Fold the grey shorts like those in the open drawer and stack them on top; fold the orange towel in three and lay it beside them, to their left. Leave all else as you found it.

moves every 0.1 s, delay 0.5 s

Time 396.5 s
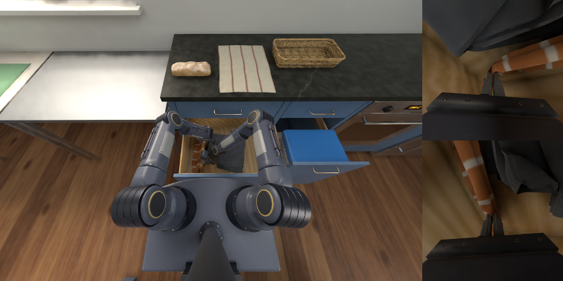C562 R486742333450586493584546472004e555624340 L485742387480589541434519427003e457627339 E500562

R501505501501495492500 L501505503498512502500e497509498
R499505501501496493500 L499505503498513503500e498507498
R497505501501496493500 L497504503499513503500e499506499
R496504501501496493500 L496504503499513503500e497506498
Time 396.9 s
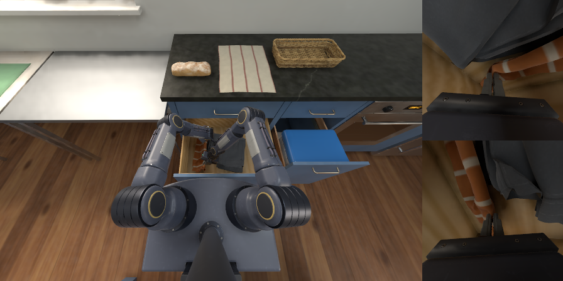C562 R491746333463593492592535480004e543619340 L490746388488591539428519434003e457630338 E500562

R495503501501496493500 L495503503499513503500e496506499
R495504501501496493500 L495503503498513503500e496506499
R495504501500496493500 L495503503499513503500e496506499
R495503501500497494500 L495503503500513503500e496507499
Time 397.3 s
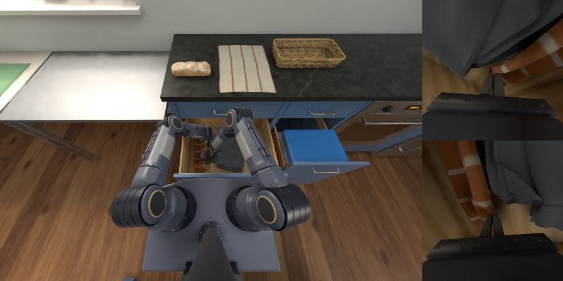C562 R492749334475597493596524487004e530617338 L491748389493593536417515447003e456633337 E500562

R495503500501497495500 L495503503500513503500
R494503501501497496500 L495503503500513503500
R494503501501498496500 L494503503500512503500
R494503500501498496500e491506494 L493503502500512503500
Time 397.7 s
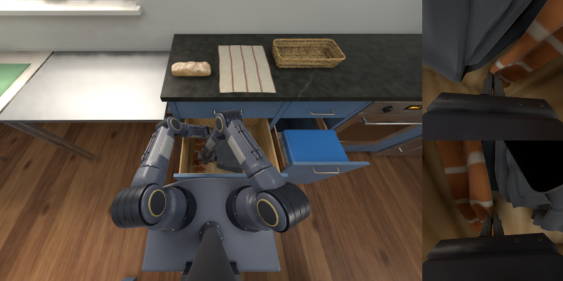C562 R490751335486599493599514493004e520617334 L489750390496594535407509464003e454635337 E500562

R494502501501498497500 L494503502500512503500
R496501501 L496502501
R499500500500499499500 L498501499501502501500
hold
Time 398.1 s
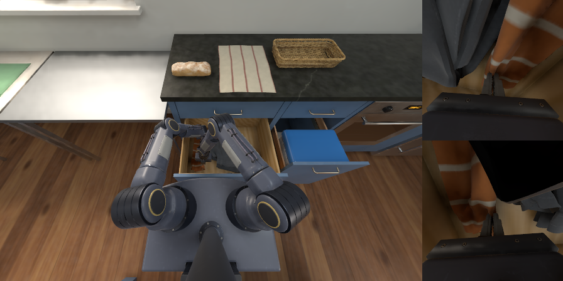C562 R487752336494600494600506498004e513619330 L487752392499594534402505482003e452637336 E500562

hold
R497501500 L497501499
R494502499 L493502499500501501500
R492502499500500499500 L490503499
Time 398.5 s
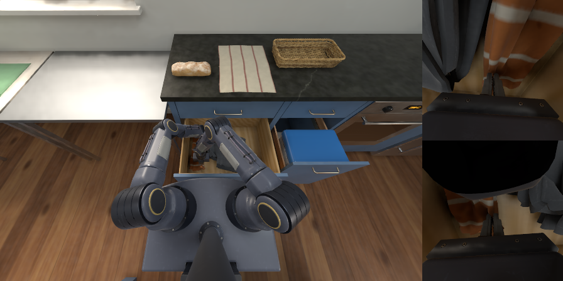C562 R485753337498600494600502500004e510621328 L485753393500594534400502497003e450638336 E500562

R492502499 L490503498
R492503499 L490503498
R493503499500500499500 L490503499
R496501499 L493502499
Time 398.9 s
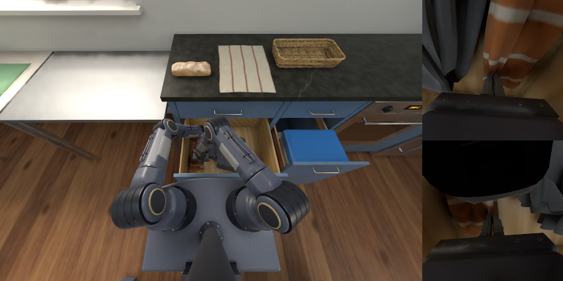C562 R485753337499600494600501501004e509621328 L484753393500594535400501497003e450637336 E500562

hold
R500501499
hold
hold
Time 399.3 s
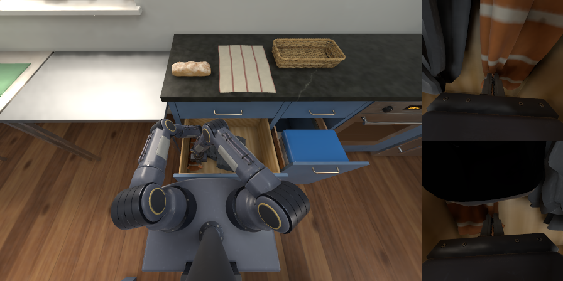C562 R481755337499600494600501501004e507623326 L480754393500594535400501498003e448637336 E500562

R501502499 L499503499
R501504499 L499504499
R500505499 L499505499
R500506499 L499506500
hold
R501506498 L499505499
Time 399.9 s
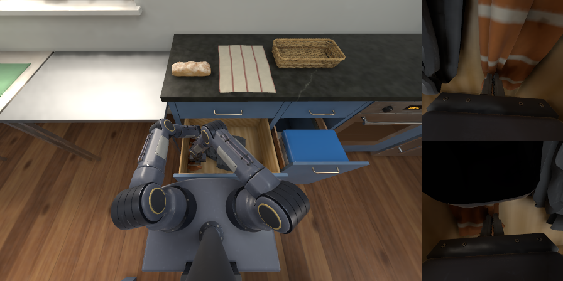C562 R480755337500600494600500501004e506624325 L479754393500594535400501498003e447637336 E500562

hold
hold
R501504497500500501510 L499503499499500501510
R501503497500500501507 L499502499499500501507
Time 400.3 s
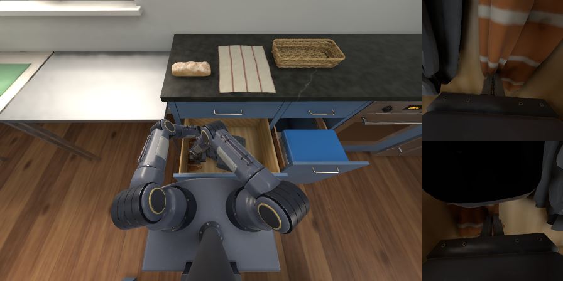C562 R480755337501600495600499501004e506625326 L479755393500594535400501499003e447638336 E500562

R502503498 L500502499
R504502498499500500509 L502502499500499500514
R506501498 L505500499
R506502498500500500511 L505501499500500500511
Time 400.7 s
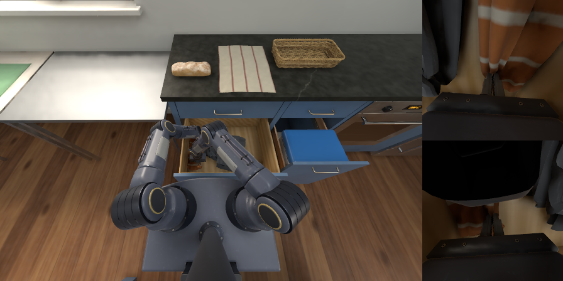C562 R480755338500600495600500501004e506625326 L479755393500594535400501499003e447639336 E500562

R506501498 L505500498
R506501499500500499521 L504500498500499500508
R506502499 L505501499
R506501499500500500513 L505500499500500500507
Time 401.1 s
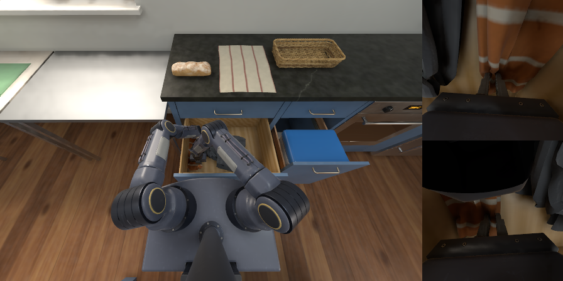C562 R481755337500600495600500501011e506624326 L479755393500594534400501498010e447639335 E500562

R506501499 L505500498
R506501500500500500507 L505501499500500500507
R506501499 L505501499
R505501499499500500507 L504500498500499500506
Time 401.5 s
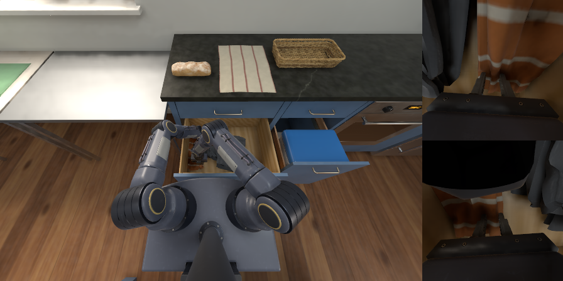C562 R482755337500600495600500501032e507624326 L481755393500594534400501498031e449639335 E500562

R505501500 L505500498
R505500500500500500500 L505501499500500500500
hold
R502500500
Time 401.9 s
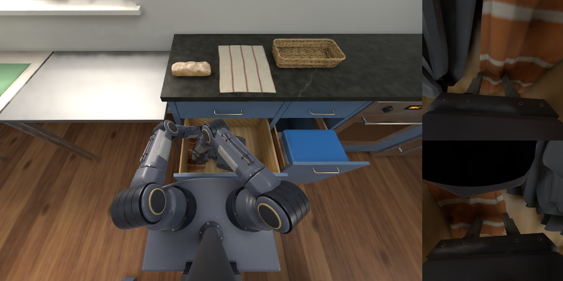C562 R484756337500600495600500501046e507623326 L483755393500594534400500499045e450639335 E500562

hold
L502500498
hold
hold
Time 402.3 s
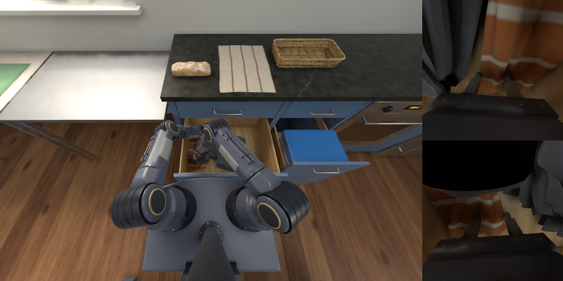C562 R486756336500600495600500501053e509623327 L484755393499594534400500498051e452640335 E500562

R501492500 L501494498
R501484501 L501488498e493491503
R501479502 L501485498
R501479501 L500487498
R504478501 L500489497500498499500
R507478501 L500491496500496499500
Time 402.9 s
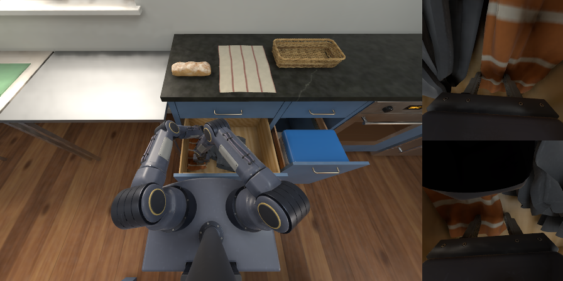C562 R486756336500600495600500501053e509623327 L484755393499594534400500498051e452640335 E500562

R511477502501500500500 L501493494499496499500
R515476502 L500494493499496499500
R518475501 L500494492500496498500
R521476501 L499494491500496498500
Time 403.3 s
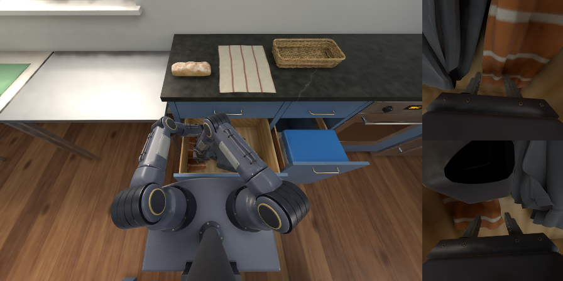C562 R487747337500600495600500501053e509615328 L484750392500594534400500498051e449635337 E500562

R522476502501500500500 L499494490499496499500
R523477502 L499493489499495499500
R524478502 L500491488499492498500
R525479502501500500500 L500491486498490497500
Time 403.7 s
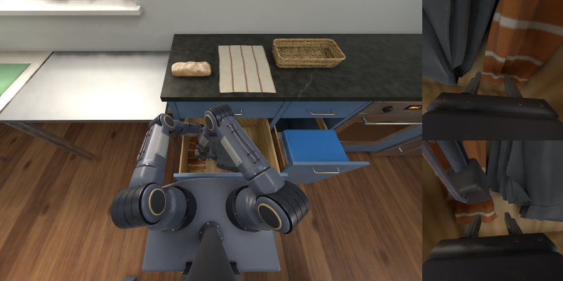C562 R492737338500600496600500501053e511605329 L484747390499594533400502492051e448631338 E500562

R528478502 L499490484497488496500
R529478502501500500500 L498489481497488496500e487490500
R531479502501500500500 L499488480497487496500
R530481502501500499500 L499488479497488497500
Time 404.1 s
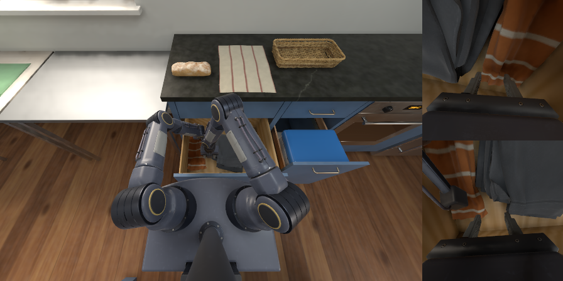C562 R501727339500600497600500501053e516593331 L484744386499595533401505485051e447627339 E500562

R528483503501500499500 L498486480497488497500
R525485503501500500500 L499485482497488496500
R522488502 L499485485497487497500
R520489502 L498484486497487497500
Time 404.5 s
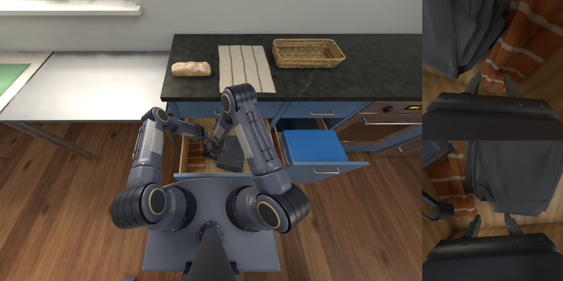C562 R513718340499600498600501501053e525584332 L483740379500596529406509468051e443622339 E500562

R518490502 L498481486497486497500
R517490502 L497480487497486497500
R516491501 L498479488497486498500e488488498
R515492502 L498478489497487498500
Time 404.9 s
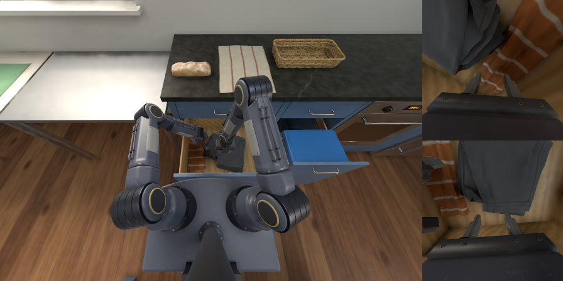C562 R524711342500600500600500501053e534576332 L483735371500597525414512450051e439616339 E500562

R513493502e516496498 L498477490497487497500
R512494501e516497497 L497476490497486497500
R510495501e513497498 L497474490497486498500
R508496501e509498500 L498474492497487498500
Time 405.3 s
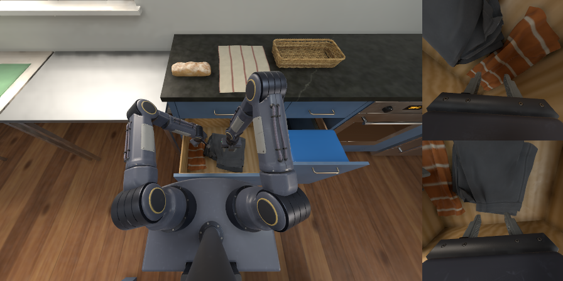C562 R532707343500600500600500501053e542572332 L482727366499598520427513433051e435610339 E500562

R505499501e505500501 L499484495498492498500
Re502501501
hold
R500499499 L500500499
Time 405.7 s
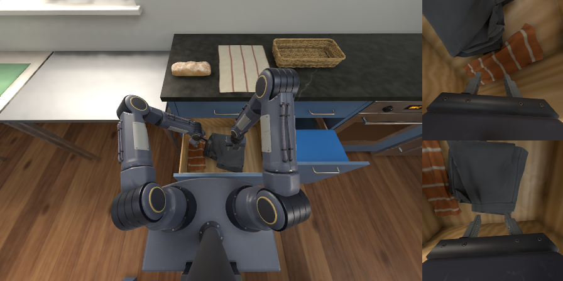C562 R538704344500600500600500501053e548569331 L481716362499599516443513419051e429603337 E500562

R500497499500500500507 L500497498500500500508
R502484499 L499484496499497500500
R504471500501500500514 L499469493499493500515
R506464500 L499461491499491499500
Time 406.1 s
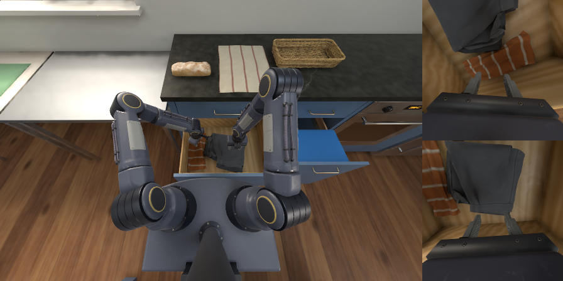C562 R539704345500600500600500501053e551569331 L480711360500599514451512414051e426598336 E500562

R507464500500500500516 L498461491498491499507
R509464501 L497462492498491499500
R510465501500500500507 L497462492498492499507e489476487
R512466501 L496462493498492499500e488477486
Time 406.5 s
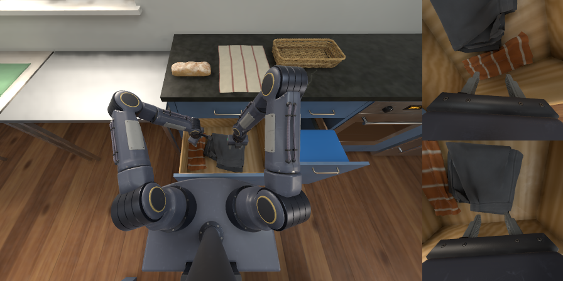C562 R540700344500600500600500501053e552567329 L480707359500599513454511412065e426596335 E500562

R512467501 L495463494498491499500e490477485
R513466502 L493462494498492499500e490476483
R514466502 L490462494498493500500e488478482
R515466503 L485463495497493500500
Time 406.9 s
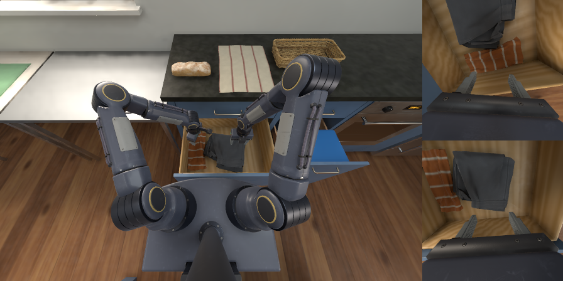C562 R543684345500600500600500501079e559555321 L479690356500599511466510406079e423584331 E500562

R517467503 L481463495497493500500
R519467504 L476463495497493500500
R521468504 L473463495498493500500
R523467505 L469462496498493500500
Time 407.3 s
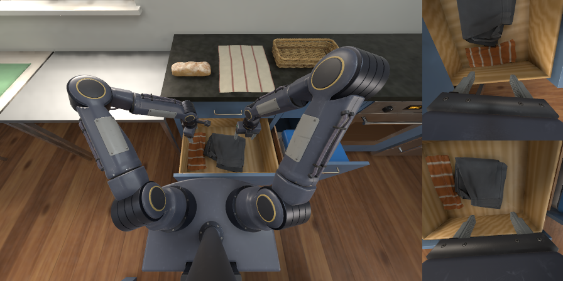C562 R548671346500600501600500501080e568546310 L477676354500600509477508403080e418573324 E500562

R524468504 L467464497497493500500
R525468506 L463463497497493499500e485484465
R524471505 L465466497498494499500e488487468
R515482503 L478479498499496500500
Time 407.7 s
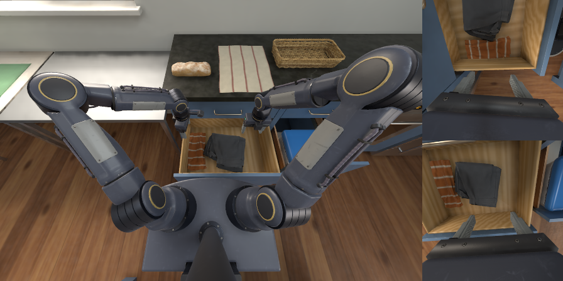C562 R556655348500600501600500501080e575540299 L468658351499600504488504401080e411563313 E500562

L493493499
R501500500 L499499500
hold
hold
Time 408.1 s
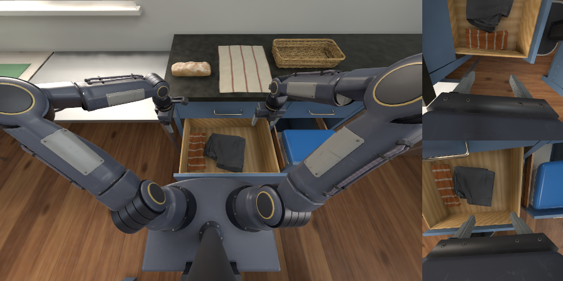C562 R567642351500600501600500501080e579536290 L453642350500600501499501400080e405554298 E500562

hold
hold
hold
hold
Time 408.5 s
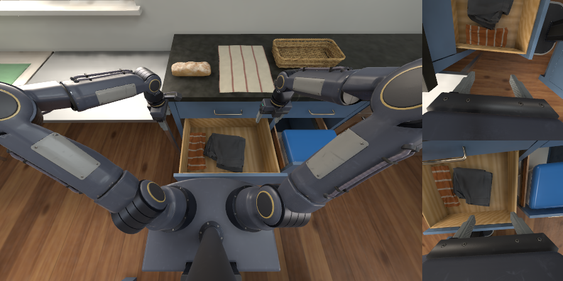C562 R569639351500600500600500501080e580536287 L449638350500600500501500400080e403551293 E500562

hold
hold
hold
hold
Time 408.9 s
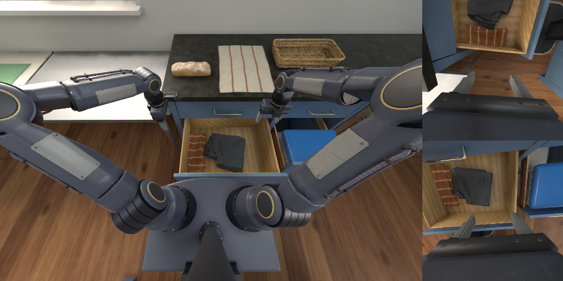C562 R569639351500600500600500501080e580535287 L449638350500600500501500400080e404551293 E500562

hold
hold
hold
hold
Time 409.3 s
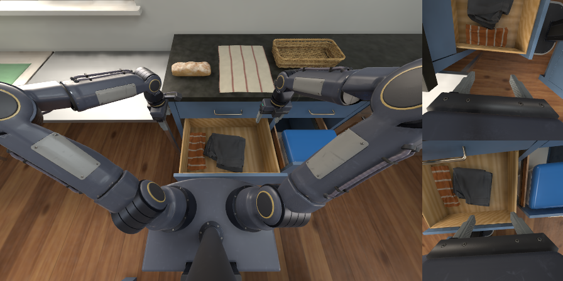C562 R569639351500600500600500501080e580535287 L449638350500600500501500400080e404551293 E500562

done
